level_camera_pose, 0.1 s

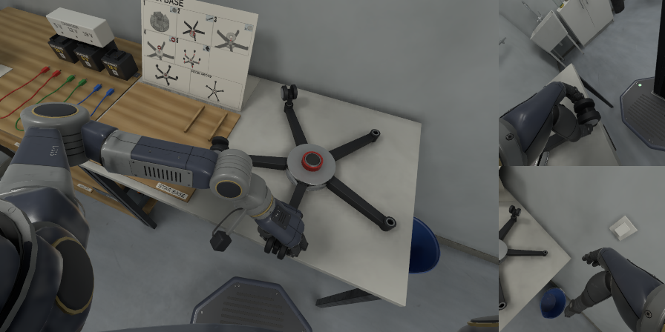R 488 258 290, 0 100 0, 16 0 99, 96, tips 15 -12 123, 21 106 124, 4 106 125, -13 107 122, -28 104 102. L 66 569 147, 0 100 0, -91 0 42, 41, tips 15 -18 124, 24 -74 125, 7 -74 125, -10 -42 56, -22 -42 51. Base. Head 9 58. Camera 640, 0 85 53, 100 0 0
R622564322500600500516500599096t500500500i500500500m500500500r500500500l500500500 L517642287500600500409500542041t500500500i500500500m500500500r500500500l500500500 B500500500 E500500

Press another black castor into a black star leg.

L516641287500600500409500542026t504458485i497522494m498521493r500500501l501500500
